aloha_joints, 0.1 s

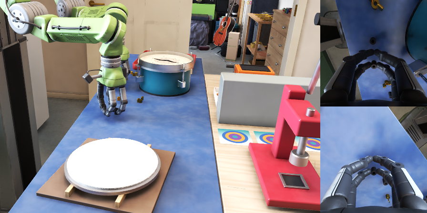R joints 20 -26 60 61 140 118 -14, 417 -319 26, -1 0 -100, -70 71 1, 0, tips 19 -8 146, 18 5 146, -18 13 147, -18 -13 147. L joints -41 -12 46 65 137 123 -7, 380 -58 31, 0 1 -100, 100 -9 0, 0, tips 19 7 146, 18 -6 146, -18 -12 147, -18 14 147. Torso joints 830. Base. Camera 630 -1253 459, -6 92 -40, 100 8 4
[-0.708, -0.215, 0.799, 1.143, 2.393, 2.150, -0.124, 0.00, 0.019, 0.007, 0.146, 0.018, -0.006, 0.146, -0.018, -0.012, 0.147, -0.018, 0.014, 0.147, 0.347, -0.455, 1.052, 1.068, 2.452, 2.054, -0.244, 0.00, 0.019, -0.008, 0.146, 0.018, 0.005, 0.146, -0.018, 0.013, 0.147, -0.018, -0.013, 0.147, 0.830, 0.000, 0.000, 0.000]

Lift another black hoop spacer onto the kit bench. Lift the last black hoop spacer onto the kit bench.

[-0.706, -0.207, 0.765, 1.144, 2.424, 2.099, -0.097, 0.00, 0.019, 0.005, 0.145, 0.018, -0.003, 0.145, -0.018, -0.006, 0.145, -0.018, 0.008, 0.145, 0.344, -0.447, 1.028, 1.067, 2.466, 2.025, -0.226, 0.00, 0.019, -0.006, 0.145, 0.018, 0.003, 0.145, -0.018, 0.007, 0.145, -0.018, -0.007, 0.145, 0.830, 0.000, 0.000, 0.000]
